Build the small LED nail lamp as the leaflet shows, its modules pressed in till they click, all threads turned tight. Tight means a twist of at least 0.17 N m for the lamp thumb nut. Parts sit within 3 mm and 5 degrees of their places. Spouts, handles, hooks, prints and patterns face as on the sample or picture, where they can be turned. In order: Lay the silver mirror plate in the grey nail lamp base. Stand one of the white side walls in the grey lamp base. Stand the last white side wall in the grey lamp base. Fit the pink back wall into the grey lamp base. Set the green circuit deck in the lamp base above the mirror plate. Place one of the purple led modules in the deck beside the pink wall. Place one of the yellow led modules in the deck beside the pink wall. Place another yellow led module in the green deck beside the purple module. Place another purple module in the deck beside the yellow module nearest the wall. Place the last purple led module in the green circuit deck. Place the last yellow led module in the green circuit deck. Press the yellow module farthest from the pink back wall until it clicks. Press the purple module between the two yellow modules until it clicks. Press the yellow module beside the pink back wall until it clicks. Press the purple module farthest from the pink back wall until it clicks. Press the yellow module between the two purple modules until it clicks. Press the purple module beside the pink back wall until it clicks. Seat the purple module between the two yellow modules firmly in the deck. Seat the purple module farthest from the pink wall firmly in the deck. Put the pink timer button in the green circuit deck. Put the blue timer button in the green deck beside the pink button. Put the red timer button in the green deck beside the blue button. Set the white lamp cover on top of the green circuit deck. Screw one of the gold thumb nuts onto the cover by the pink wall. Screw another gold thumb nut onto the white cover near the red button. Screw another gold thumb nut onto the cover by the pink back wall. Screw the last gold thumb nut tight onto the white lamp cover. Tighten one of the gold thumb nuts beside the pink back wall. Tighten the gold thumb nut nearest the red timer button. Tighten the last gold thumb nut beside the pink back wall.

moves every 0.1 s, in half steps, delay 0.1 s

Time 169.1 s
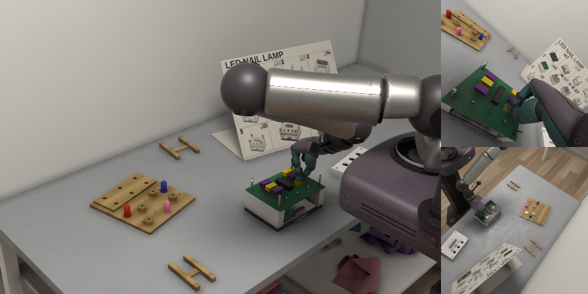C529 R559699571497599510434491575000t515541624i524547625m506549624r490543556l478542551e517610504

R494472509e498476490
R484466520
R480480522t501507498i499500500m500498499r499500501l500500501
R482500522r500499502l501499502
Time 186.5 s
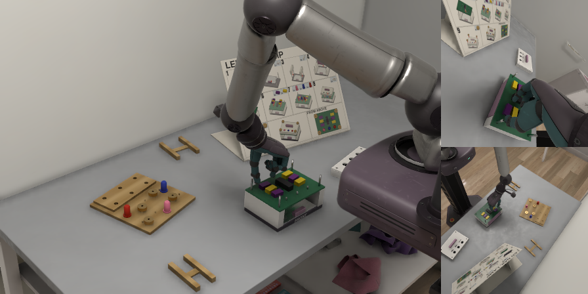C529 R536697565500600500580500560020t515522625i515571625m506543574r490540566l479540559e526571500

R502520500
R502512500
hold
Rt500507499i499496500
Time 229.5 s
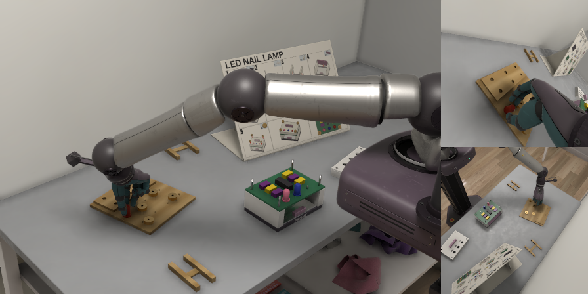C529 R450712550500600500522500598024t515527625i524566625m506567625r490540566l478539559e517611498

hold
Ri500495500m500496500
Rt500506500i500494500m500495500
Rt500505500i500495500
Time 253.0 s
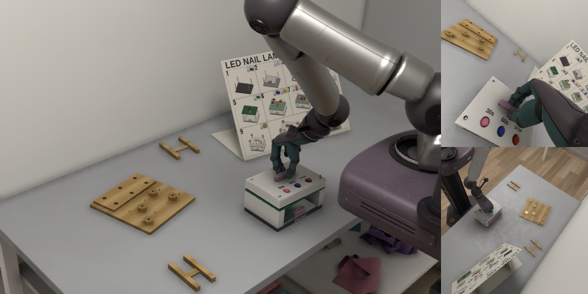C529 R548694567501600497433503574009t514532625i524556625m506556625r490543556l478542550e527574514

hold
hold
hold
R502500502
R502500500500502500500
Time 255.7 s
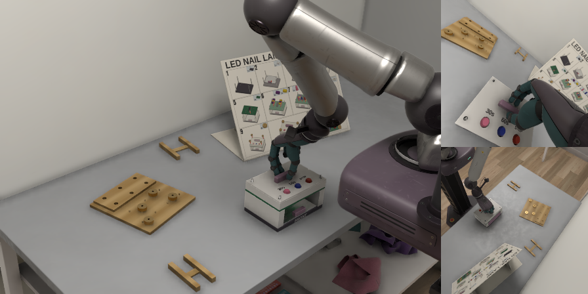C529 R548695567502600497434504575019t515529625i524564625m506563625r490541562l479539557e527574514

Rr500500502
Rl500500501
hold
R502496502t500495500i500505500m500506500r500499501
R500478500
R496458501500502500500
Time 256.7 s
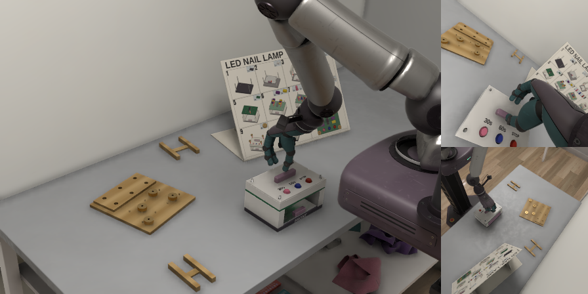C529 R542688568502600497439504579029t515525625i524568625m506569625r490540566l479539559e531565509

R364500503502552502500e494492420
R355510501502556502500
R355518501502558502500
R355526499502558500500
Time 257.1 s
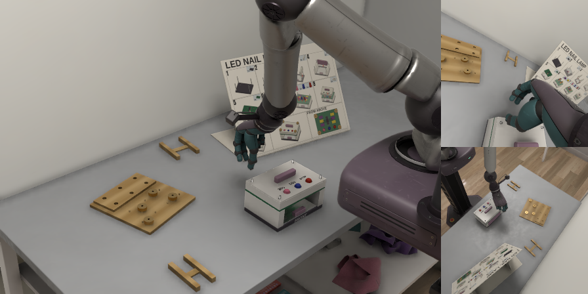C529 R521688569500600498464502593029t515525625i524568625m506569625r490540566l479539559e531563497

R357532498502556500500
R359540498502556500500
R363550499502554500500
R371560499502550500500
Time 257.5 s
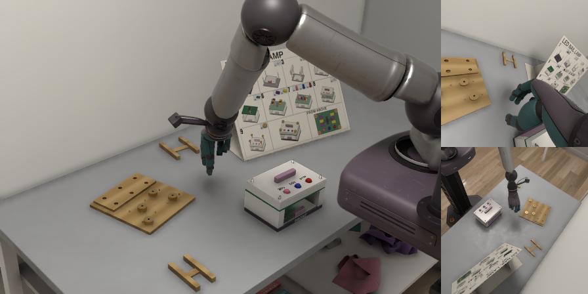C529 R500692569500600498491502600029t515525625i524568625m506569625r490540566l479539559e525571491

R393570497502542500500
R418574498502534500500
R447568499502522502500
R471556500e487566519
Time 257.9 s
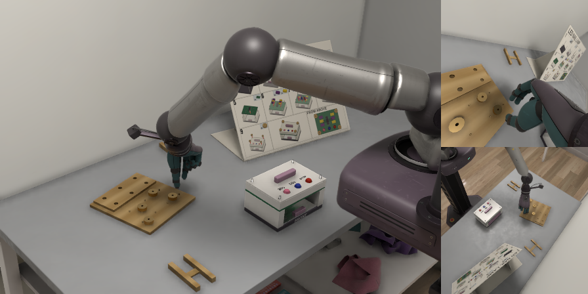C529 R480705569500600500518500598029t515525625i524568625m506569625r490540566l479539559e519590492

R488536500e495536515
R498518500500502500500e498518511
hold
hold
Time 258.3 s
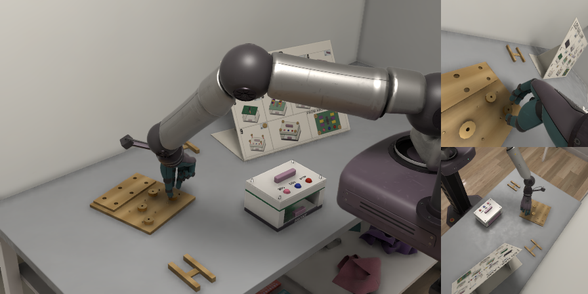C529 R477711569500600500522500598029t515525625i524568625m506569625r490540566l479539559e517598494

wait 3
R502504500500500502500
R502512498
R502522498
R502524500
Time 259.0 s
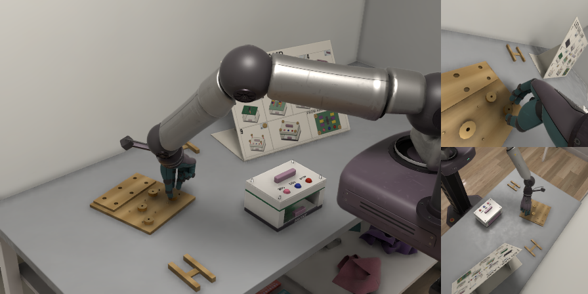C529 R477712569500600500522500598029t515525625i524568625m506569625r490540566l479539559e517599494

R502520500
hold
hold
Rt500506500i500495500m500496500
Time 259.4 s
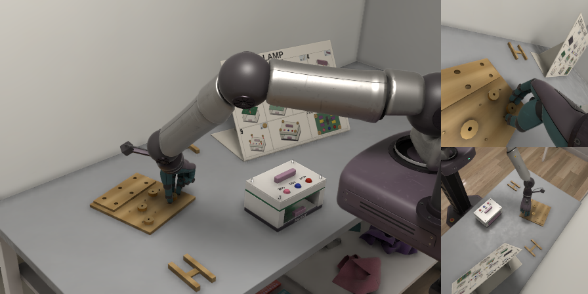C529 R477715569500600500522500598028t515525625i524568625m506568625r490540566l479539559e517602494

hold
Rt500506500m500496500
Rt500505500i500495500m500496500
Rt500502499i499499500m500499500
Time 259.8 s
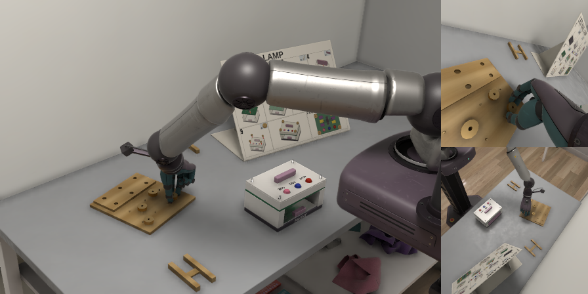C529 R477715569500600500522500598020t515529625i524565625m506565625r490540566l479539559e517602494

Rt501507498i499497499m500498499r500500499l500500499
Rt501511496i499496498m500497498r500500497l501500497
Rt501512496i499495498m500496498
Rt501511497i499494498m500495498r500500497
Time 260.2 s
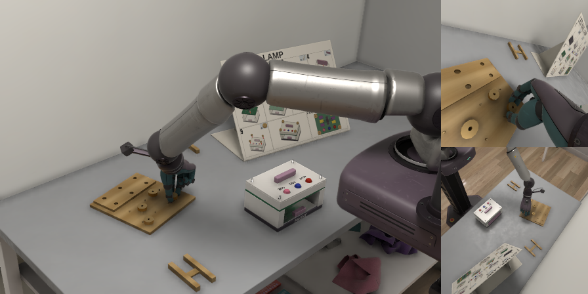C529 R477715569500600500522500598018t515531624i524564625m506564625r490540565l479539558e517602494

Rr500500497l501501497
hold
Rr500500497
Rt500510497r500500497l500500498
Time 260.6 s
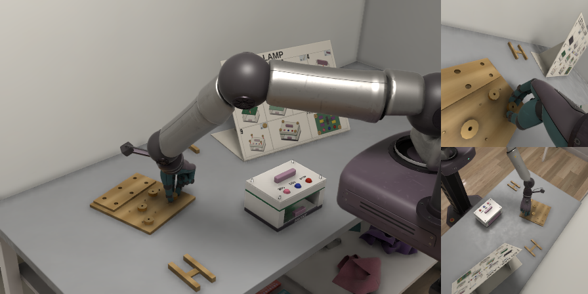C529 R477715569500600500522500598018t515531624i524564625m506564625r490540561l480540554e517602494

hold
hold
R504476501r499501498l500501499
R510454500500498502500
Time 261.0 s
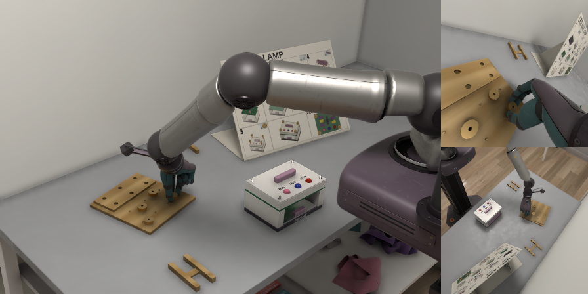C529 R477715569500600500522500598018t515531624i524564625m506564625r491540558l479540553e517602494

R532434496500496502500
R558426492500492500500r500501499l500501499
R589424488500490500500
R611428486500486500500
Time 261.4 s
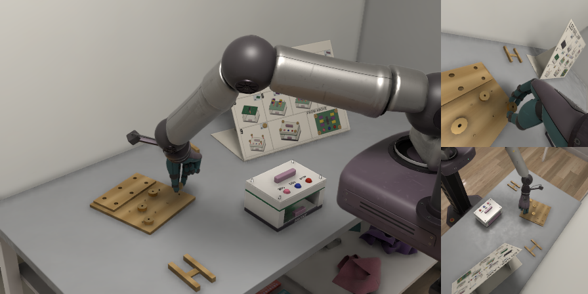C529 R482706568499600500519500598018t515531624i524564625m506564625r490541557l478541552e518593491

R629434482500486500500r500502499
R635440481500484498500
R639446480500484498500
R639454482500484498500
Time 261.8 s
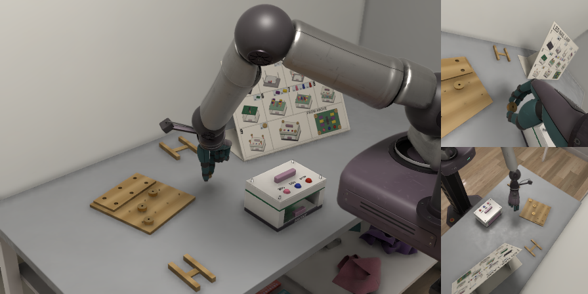C529 R502695566499600500511500599018t515531624i524564625m506564625r490543556l478541551e523578485

R631466482500486500500
R615478485500488500500
R587494488500490500500
R562506492
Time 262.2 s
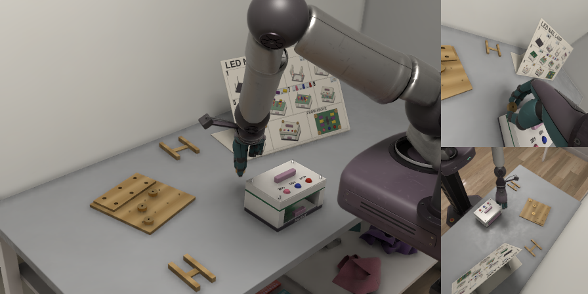C529 R522690563499600500503500600018t515531624i524564625m506564625r490543556l478541551e527569481

R536508495500496498500
hold
hold
hold
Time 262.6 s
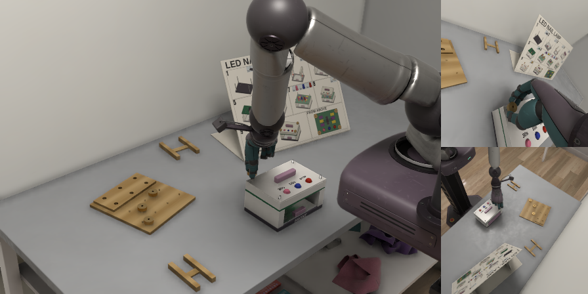C529 R527691562500600500501500600018t515531624i524564625m506564625r490543556l478541551e527570481

R504500501
hold
R504502499500508502500
R502504498502520502500
R502506498504528501500
R502506500502528500500
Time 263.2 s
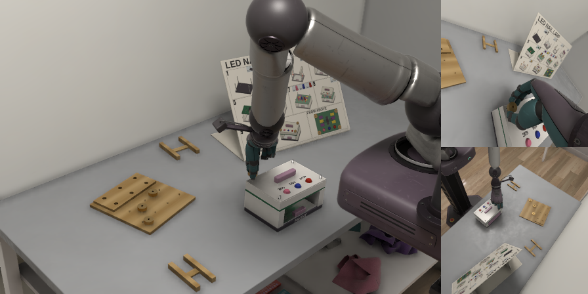C529 R528691562500600501504499600018t515531624i524564625m506564625r490543556l478541551e527570480

R502506500502516500500
R502506500500498500500
R502506500500482500500
R502506500500474500500
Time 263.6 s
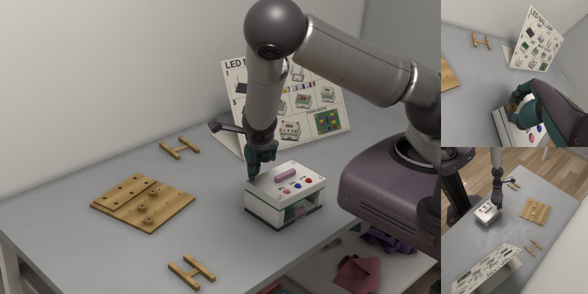C529 R527693562500600502515498599018t515531624i524564625m506564625r490543556l478541551e526573479

R504506499500474500500
hold
hold
hold
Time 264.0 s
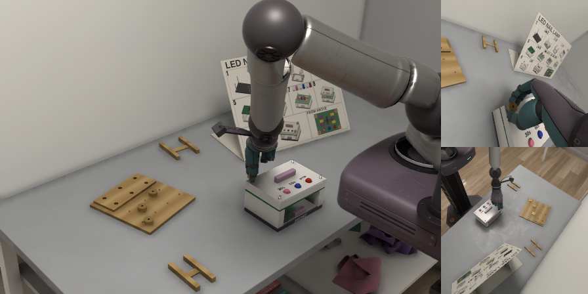C529 R527693562500600502502498600017t515532624i524564625m506564625r490543556l478541551e526573479

hold
Rt499509498m500495498
hold
R504496499
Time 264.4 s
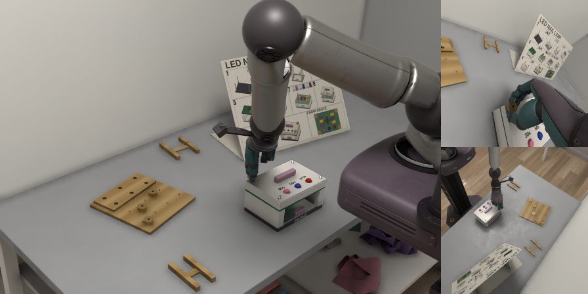C529 R527693562500600502501498600017t515531624i524564625m506564624r490543556l478541551e526573479

R504490499
R504488501
hold
hold
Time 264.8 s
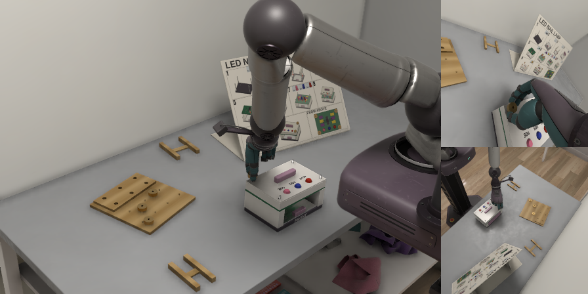C529 R528692562500600502501498600018t514530624i524563625m506564624r490543556l478541551e526572479

hold
R502498500t501511497i500496499
hold
R502500500500508500500
R502500500500520502500
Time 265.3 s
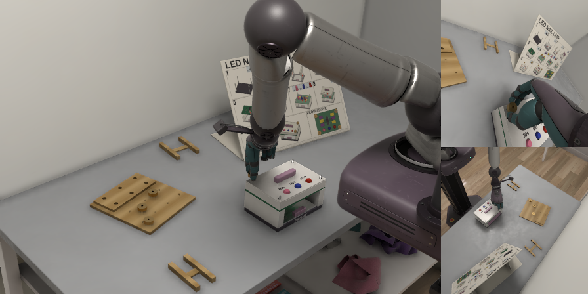C529 R528692562500600502501498600018t514531624i524563625m506564624r490543556l478541551e526572479

R502502502500528502500
R502504502500528502500
R502506500500516500500
R502506500500498500500
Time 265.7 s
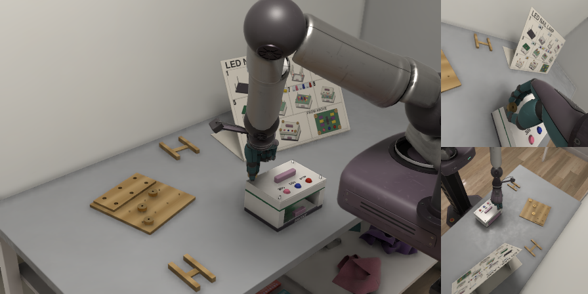C529 R527692562499600502514498599018t514531624i524563625m506564624r490543556l478541551e526572479

R502506500500482500500
R504506499500474500500
R504506499500474500500
hold
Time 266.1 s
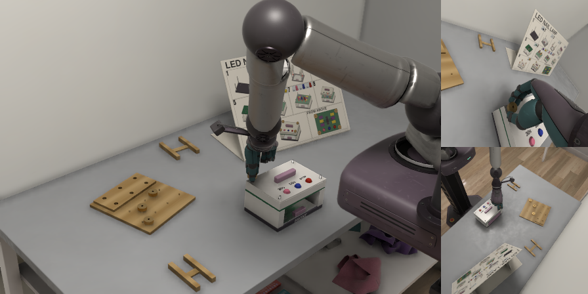C529 R527693562499600502506498600017t514531624i524563625m506564624r490543556l478541551e526573479

hold
hold
Rt501510498i499495499
hold
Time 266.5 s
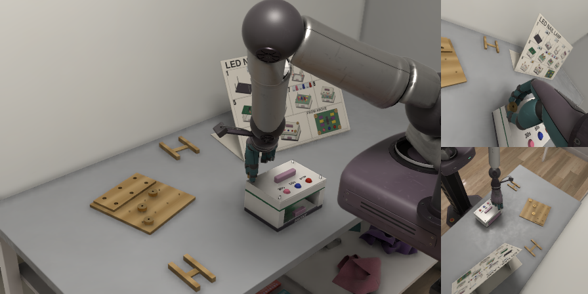C529 R527694562499600502501498600017t515531624i524563625m506564624r490543556l478541551e525574479

hold
R504496499
R504490499
R504490501
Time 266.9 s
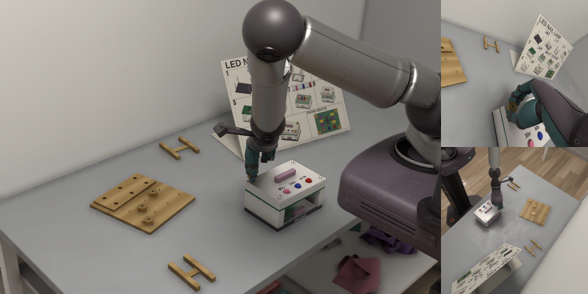C529 R527693562499600502501498600017t515531624i524563625m506564624r490543556l478541551e526573479

hold
hold
R502496500
hold
hold
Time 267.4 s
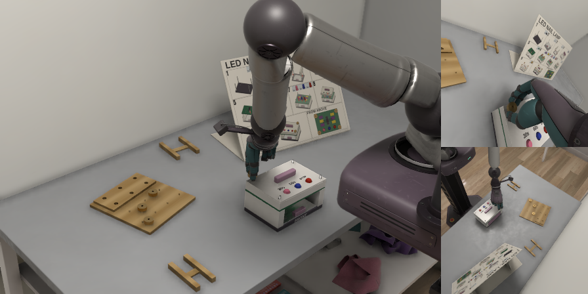C529 R528692562499600502501498600017t515531625i524563625m506564624r490543556l478541551e526572479

hold
R502500500500514500500
R504500499498526502500
R502504500498530502500
R502504500498524502500
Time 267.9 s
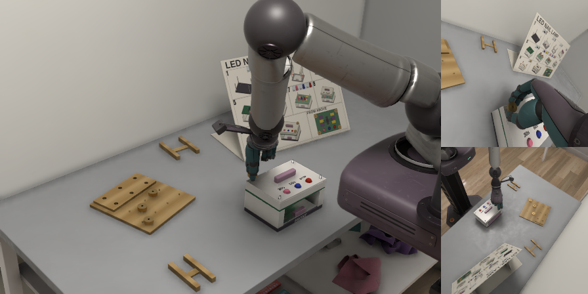C529 R528692562499600502506498600017t515531625i524563625m506564624r490543556l478541551e526572479

R502506500500506500500
R504506499500490500500
R504506499500478500500
R502506500500472500500
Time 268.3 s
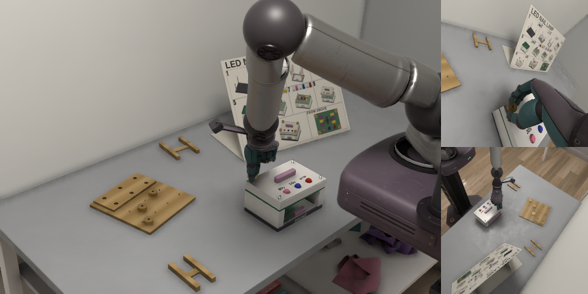C529 R528693562499600502515499599017t515531625i524563625m506564624r490543556l478541551e526573479

hold
Rt501511497m499496500
R504504499500494500500
hold
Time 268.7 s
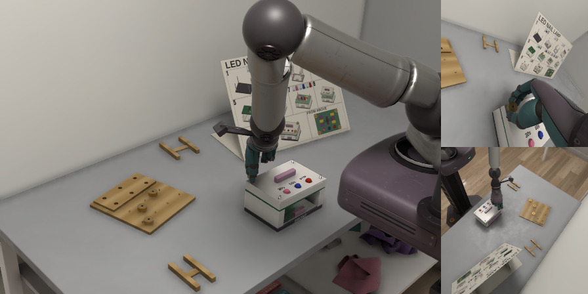C529 R527693562499600502502498600017t515531625i524563625m506564624r490543556l478541551e526573480

hold
hold
R502496502
R502490502
R502490502t500510497i499494498m500496498
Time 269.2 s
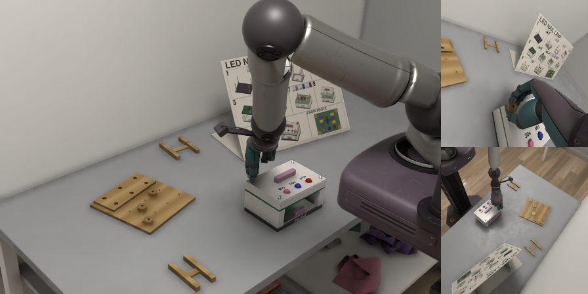C529 R528693562499600502501498600017t516532624i524564625m505564625r490543556l478541551e526573480

R504492499
R504494499
hold
hold
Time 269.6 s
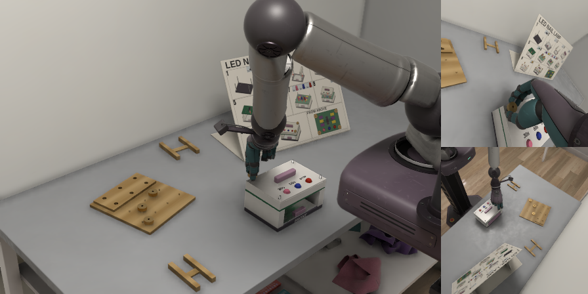C529 R528692562499600502501498600017t515531624i524563625m505564625r490543556l478541551e526572480

hold
R502500500502514500500
R502502500504526501500
R502504498502530502500
R502506500502524500500
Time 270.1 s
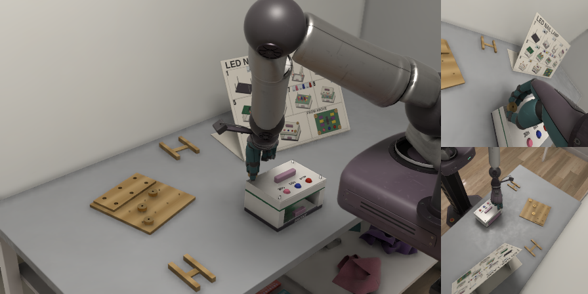C529 R528692562499600502504498600017t515531624i524563625m505564625r490543556l478541551e526572478

R502506502500508500500
R504508501500490500500
R504506499500478500500
R504506499500472500500
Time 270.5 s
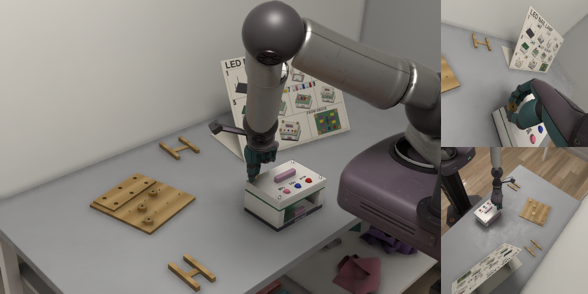C529 R528693562499600503514497599017t515531624i524563625m505564625r490543556l478541551e526574477

R502506500500478498500
R502506500t499510498m501496499
R502506500500494500500
hold
